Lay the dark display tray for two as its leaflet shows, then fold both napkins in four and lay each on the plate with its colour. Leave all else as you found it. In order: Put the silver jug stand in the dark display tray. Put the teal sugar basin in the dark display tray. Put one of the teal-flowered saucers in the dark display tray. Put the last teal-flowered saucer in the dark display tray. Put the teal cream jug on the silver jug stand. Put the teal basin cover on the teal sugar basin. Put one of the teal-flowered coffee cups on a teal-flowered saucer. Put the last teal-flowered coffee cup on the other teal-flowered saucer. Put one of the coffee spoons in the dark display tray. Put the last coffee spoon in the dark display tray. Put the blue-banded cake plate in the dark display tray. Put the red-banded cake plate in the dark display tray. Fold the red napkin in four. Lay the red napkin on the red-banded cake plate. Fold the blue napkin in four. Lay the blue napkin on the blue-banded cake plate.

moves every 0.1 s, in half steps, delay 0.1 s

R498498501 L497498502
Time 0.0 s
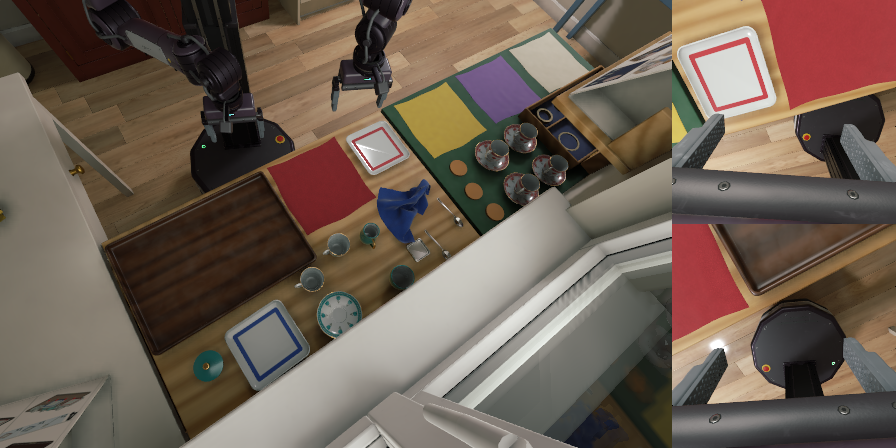C569 R460684376500600500402500480110e389651428 L536666393500600500402500480110e563573457

B502499502
B508497506
B516493511
L498500497 B524490517
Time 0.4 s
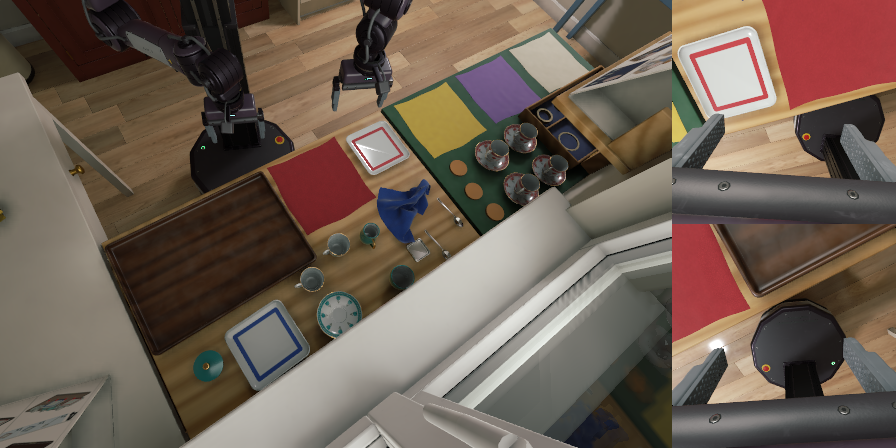C569 R461683375500600500402500479110e389651426 L536666393500600500402500479110e563573456

B532487523
B538484527
B543482531
B547481534
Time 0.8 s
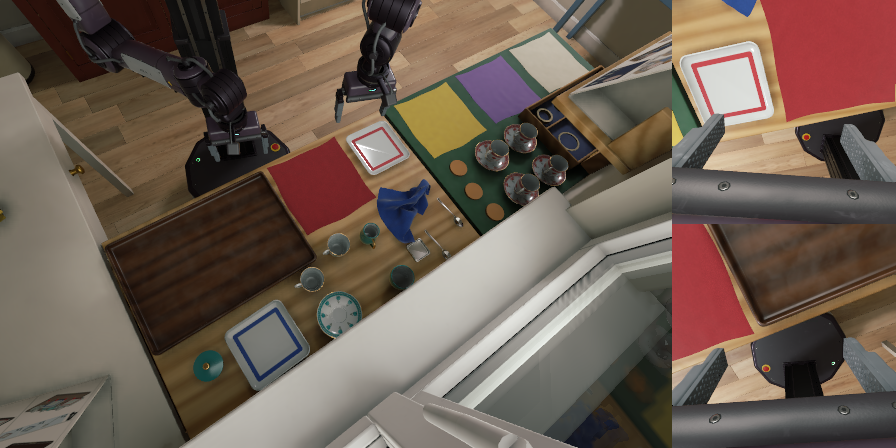C569 R464684361500600500404500472110e389651410 L538666384500600500404500472110e561573451

B551480537
B552479538
B553479538
R497500502 B553479538
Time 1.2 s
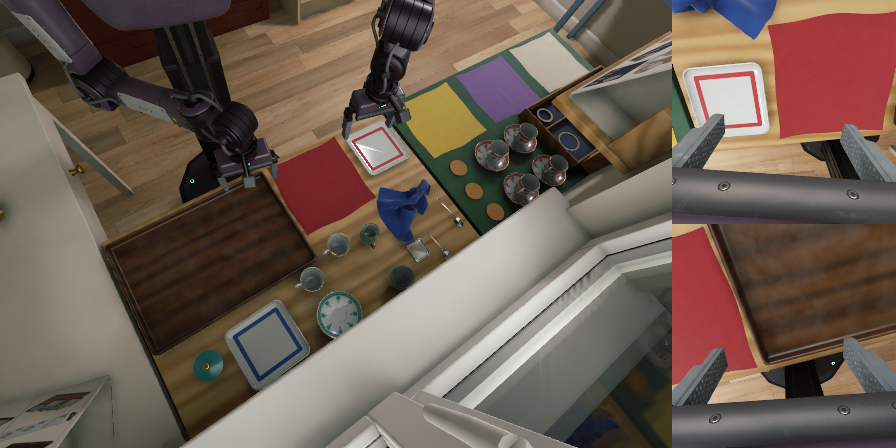C569 R472684342500600500408500461110e392651382 L543666373500600500408500461110e558573442

B551480537
B547481534
B543483531
B538484528
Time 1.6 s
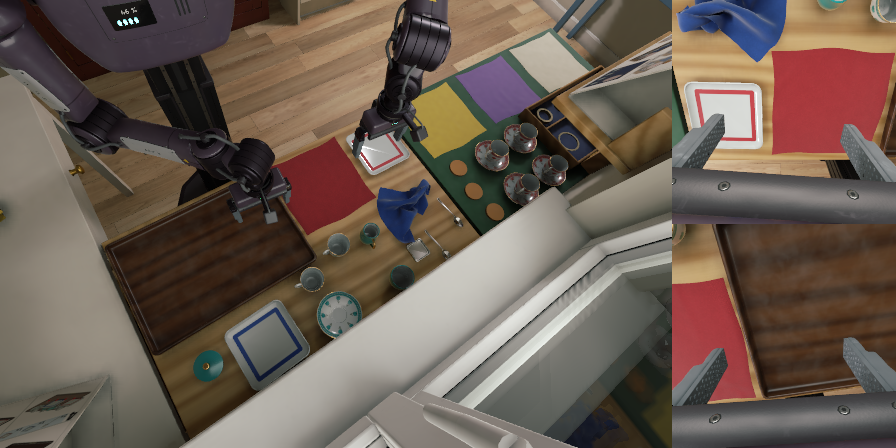C569 R481684324500600500413500452110e397651355 L549666363500600500412500452110e555574433

B532487523
B524490518
B517493512
B509496506
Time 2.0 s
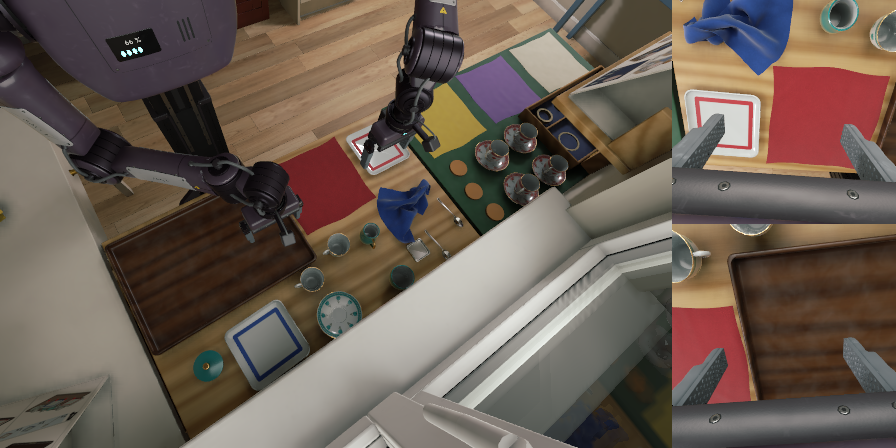C569 R488684314499600500416500446110e402651338 L553666357500600500416500446110e555574428

hold
hold
hold
hold
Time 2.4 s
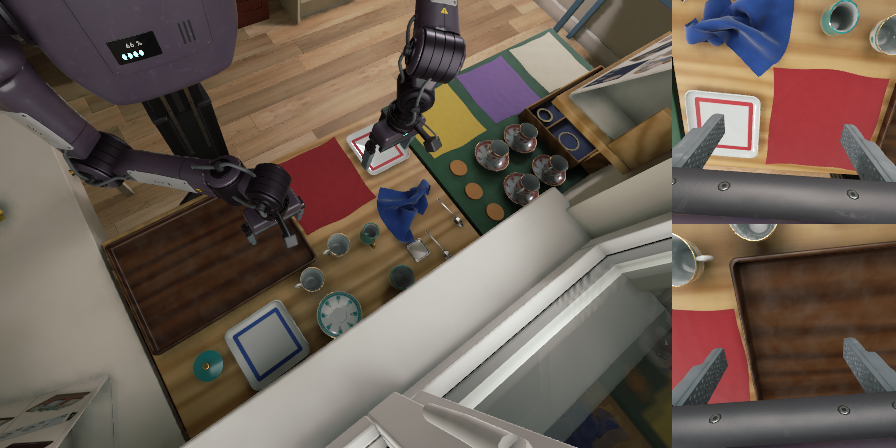C569 R488684313500600500416500445110e403651335 L553666357500600500416500445110e555574427

hold
hold
R496500498
R495504491496502498500
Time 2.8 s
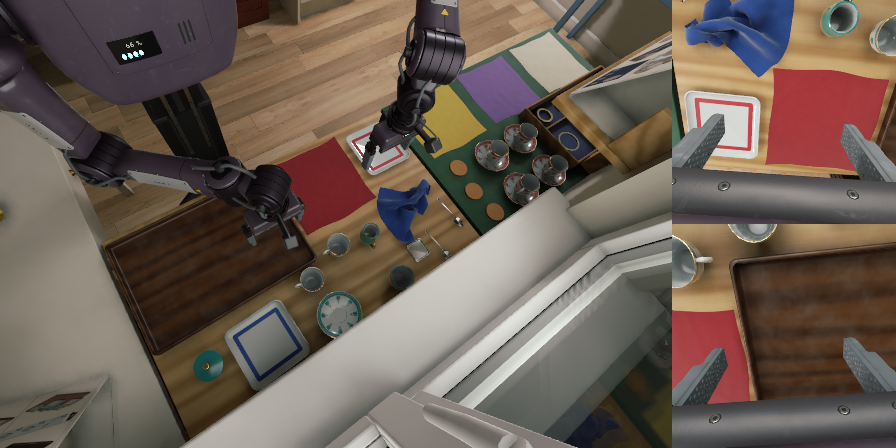C569 R488684313500600500416500445110e403651335 L553666357500600500416500445110e555573426

R492510479492504495500
R491514466487506494500
R488520453484506493500
R487522445482508490500
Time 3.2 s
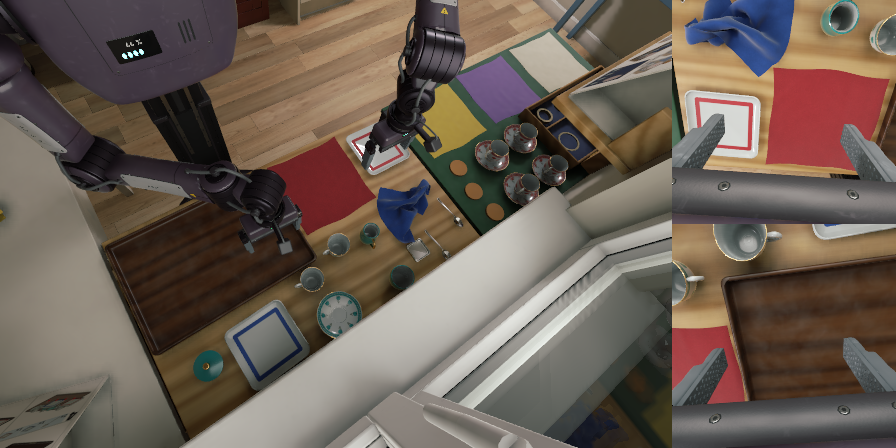C569 R487687307503600493414499448110e400652332 L553666357500600500416500445110e555573426

R484524435480508486500
R481522427478508483500
R478520422477508481500
R474518420477506479500e444488462
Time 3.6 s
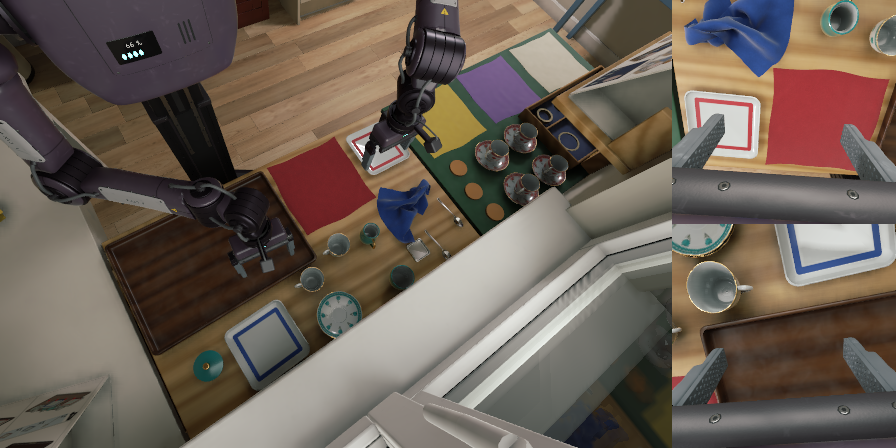C569 R484692292512597477411500454110e391651325 L553666357500600500416500445110e555573426

R471514419479504478500e438482456
R466512422481500477500e433476452
R463506424485498476500e429470450
R458502432490496476500e427462451
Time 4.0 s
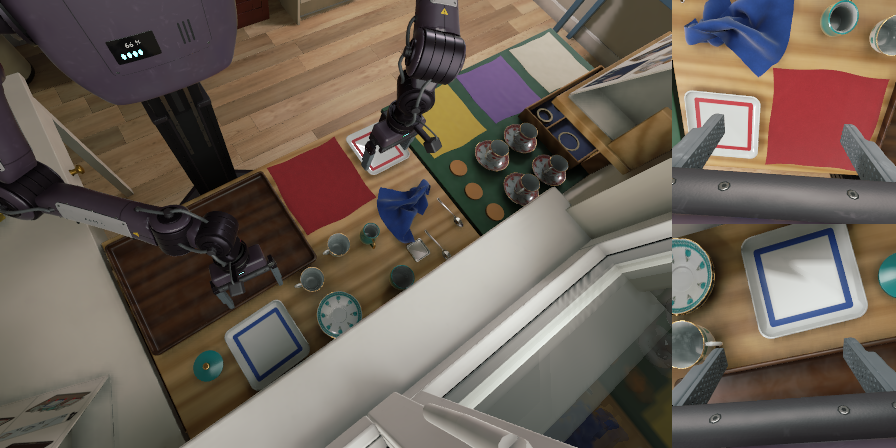C569 R478695274527589463411508455110e377647315 L553666357500600500416500445110e555573426

R454498441493494476500e427454453
R449496451498492478500e428446455
R443492460503490482500e431438456
R436492469509490485500e433432459
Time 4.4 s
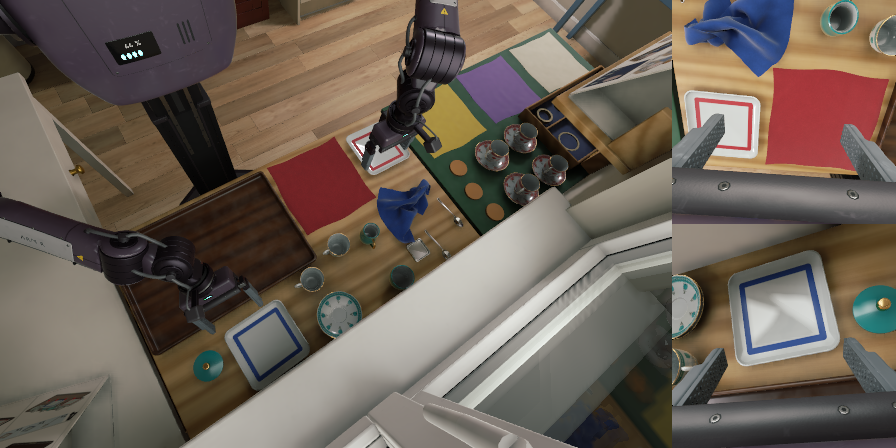C569 R468695262543581461416521450110e360637305 L553666357500600500416500445110e555574426

R430492482514488489500e437428466
R423492493518488491500e443424472
R417492502521490496500e448420476
R412492509524492501500e454420479
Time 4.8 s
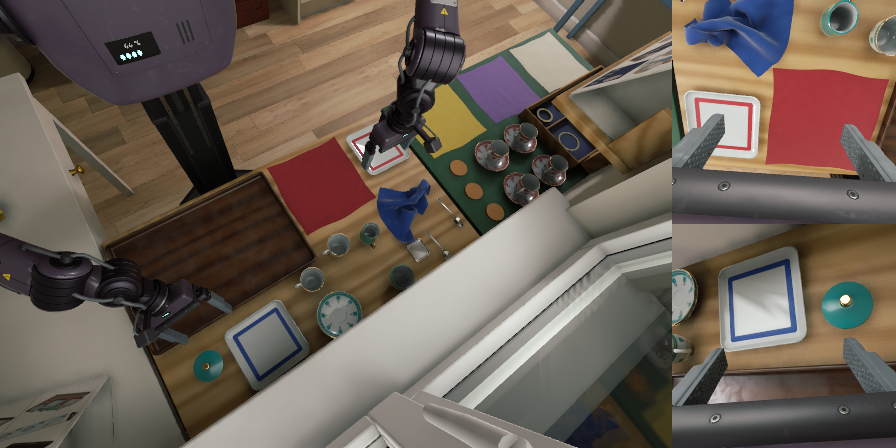C569 R452693258552581475422533447110e345621297 L553666357500600500416500445110e555574426

R411490515525492503500e460422485
R408490519526494508500e466424490
R410486522527496509500e472428493
R416484523524498509500e477434497
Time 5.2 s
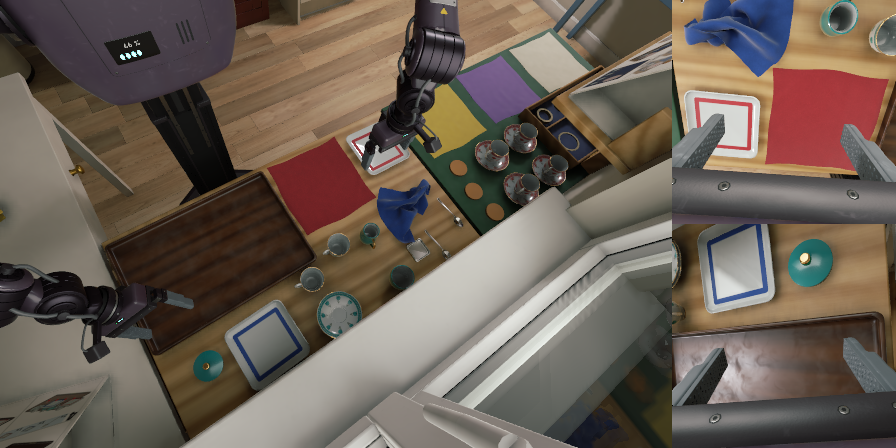C569 R432691261550587493423540450110e335603294 L553666357500600500416500445110e555574426

R420482523522500510500e481438500
R428480523522502510500
R437478520520502509500
R446480519517502508500
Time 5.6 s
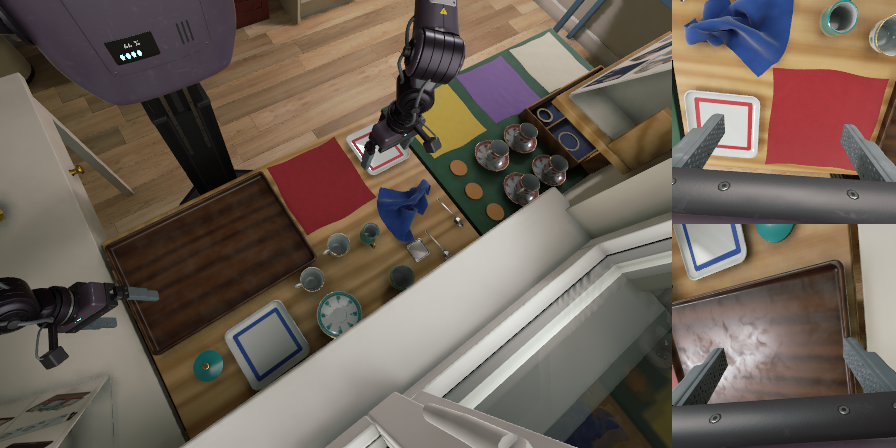C569 R416687266543590508420543458110e331587294 L553666357500600500416500445110e555574426

R458484516514502508500
R468488513510502505500
R478490506507502503500
R487494506
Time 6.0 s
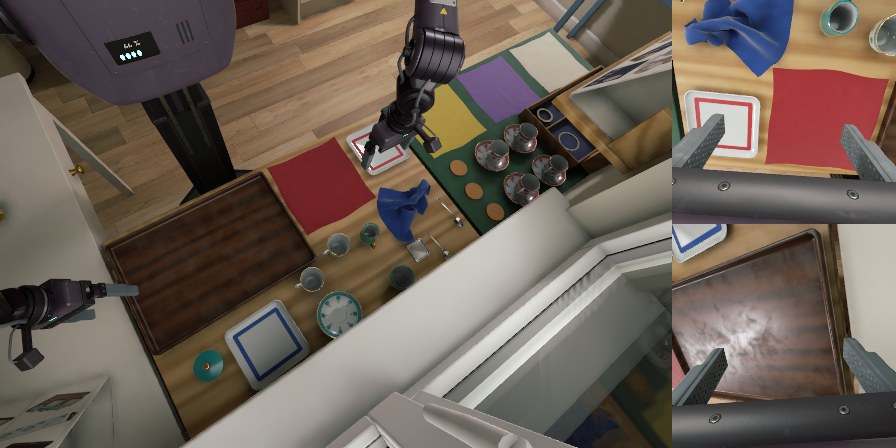C569 R407684269539591516417542464110e329579294 L553666357500600500416500445110e555574426

hold
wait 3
R499498503
R499498506
hold
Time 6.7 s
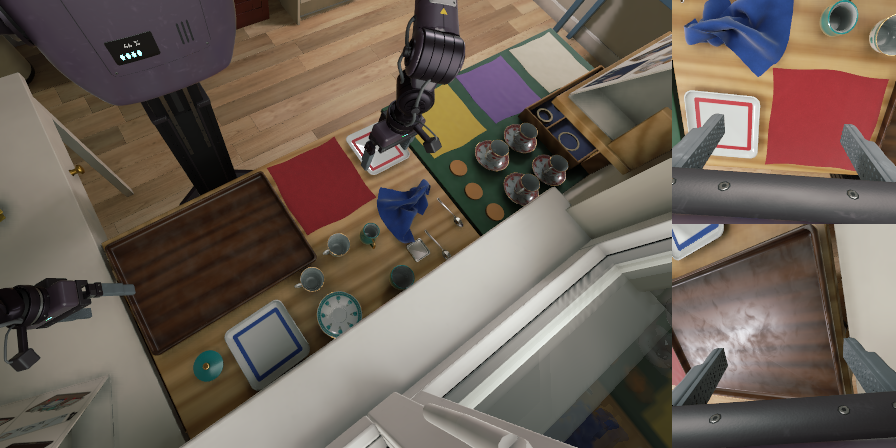C569 R407683269539591517417542464110e329578295 L553666357500600500416500445110e555574426

hold
hold
L504504495499500498500
L513510487496500498494
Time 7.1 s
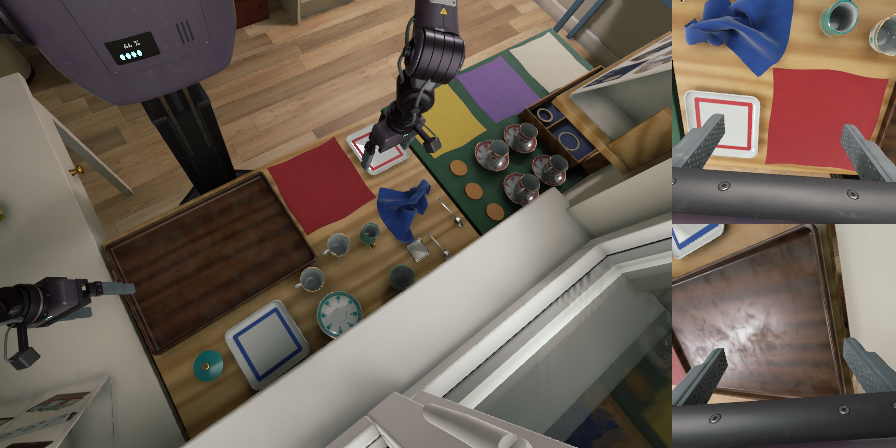C569 R406683270539591517417542464110e329578295 L553666356500600500416500445110e555574426

L523520476493500497500
L535528465492500495488
L544536454491500494500e513508464
L551542445488500491487e513520459
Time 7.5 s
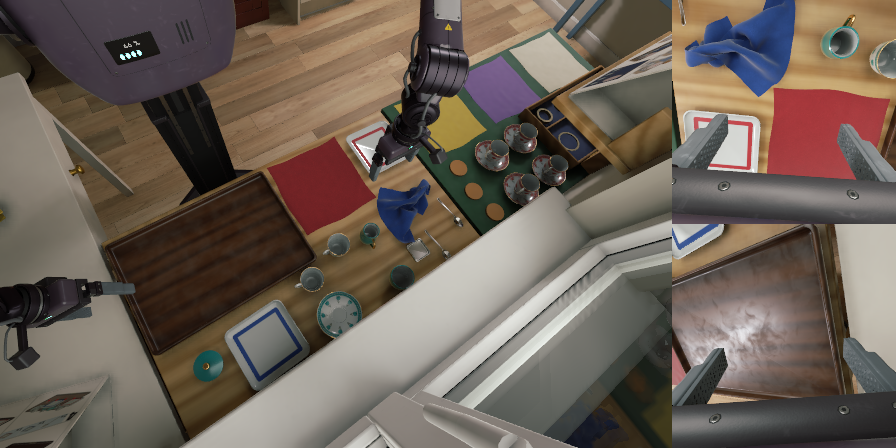C569 R406683270539591517417542464110e329578295 L559671350503600496416500445098e556573422

L553546441488500491500e512518458
L557546439485500491494e511510449
L557546439485500491500
L555546440487500490495
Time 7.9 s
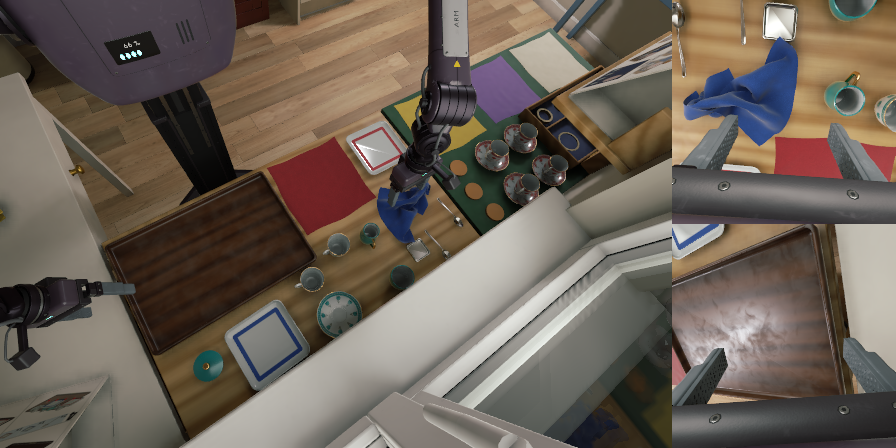C569 R407683269539591517417542464110e329577295 L571682337509599486416500445084e558576413

L551550445488500491500
L546552448490500495497
L540556454
L533558458496500498500
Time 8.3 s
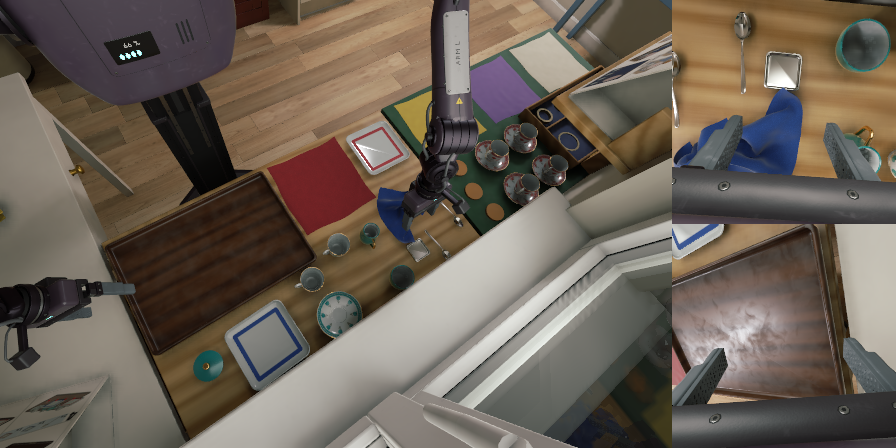C569 R406683269539591517417542464110e329577295 L582693324513597479416500445077e559581401

L527556467e491534435
L522548475e489532444
L515532482e490528457
L508520490500500500497e491518470
